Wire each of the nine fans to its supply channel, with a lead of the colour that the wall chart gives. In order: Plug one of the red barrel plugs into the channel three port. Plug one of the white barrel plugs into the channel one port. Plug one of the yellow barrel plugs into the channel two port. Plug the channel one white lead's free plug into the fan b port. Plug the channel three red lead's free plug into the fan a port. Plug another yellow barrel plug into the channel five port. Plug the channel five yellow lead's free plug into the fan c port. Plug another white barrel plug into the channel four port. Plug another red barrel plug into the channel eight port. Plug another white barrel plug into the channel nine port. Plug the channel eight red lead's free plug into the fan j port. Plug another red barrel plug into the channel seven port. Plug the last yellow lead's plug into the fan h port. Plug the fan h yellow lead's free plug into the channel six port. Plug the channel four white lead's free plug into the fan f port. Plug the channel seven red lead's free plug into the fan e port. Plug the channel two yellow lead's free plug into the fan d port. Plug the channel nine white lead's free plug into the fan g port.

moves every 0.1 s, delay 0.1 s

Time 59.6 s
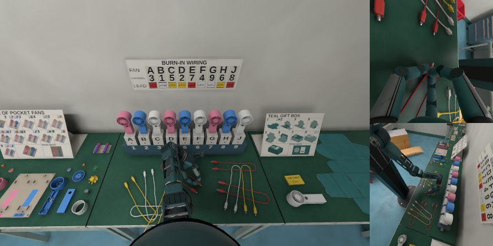C545 R518692333547567443455463419001t500487650i501500643m488507650e493637287 E500546

Rm522486484
R500500500m522486484
Rm522486484
R499499501502503501500m522485483
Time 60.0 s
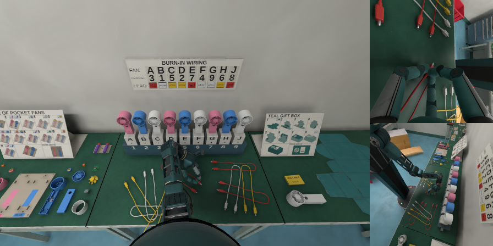C545 R518690333547567443455463419002t500487650i501500643m488507651e494638287 E500546

R496498502507507503500m522485483
R493496503512513505500i495497497m522485483
R490495503515519507500m522485483
R488495505517522508500m522485483
